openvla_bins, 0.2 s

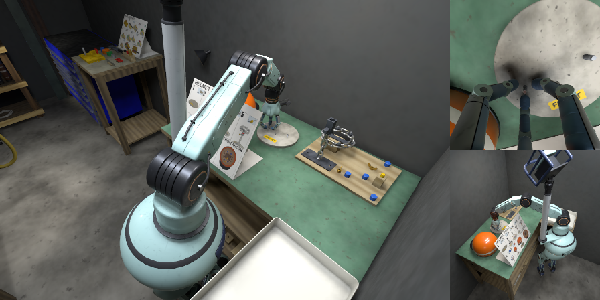R 229 -127 1199, 6 69 72, -25 71 -66, 26, tips 0 -21 146, 18 11 147, -18 10 146. Base. Camera 738, -1 -75 -66

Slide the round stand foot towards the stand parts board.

128 129 129 128 128 128 47 128 128 128 128 128 128 128 128 128 128 128 128
